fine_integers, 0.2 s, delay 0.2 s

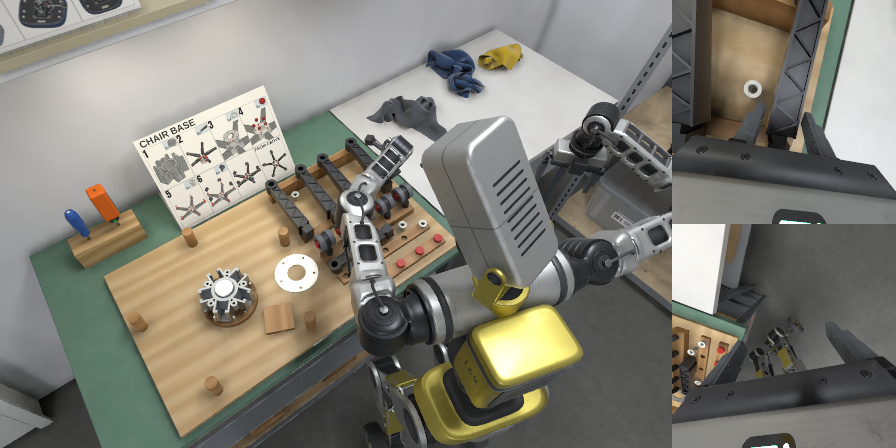R 300 -380 257, 0 0 -100, -57 -82 0, 110. L 627 -16 70, 42 7 -91, 31 -95 7, 52. Base. Camera -231 401 1124, 55 -18 -81, -31 -95 -1
30031,-38016,25691,-29949,9449,23,11000,62737,-1571,7047,30242,5027,6764,5158,0,0,0

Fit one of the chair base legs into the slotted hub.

30027,-38011,25689,-29949,9449,25,11000,62732,-1573,6855,30241,5025,6767,5158,0,0,0
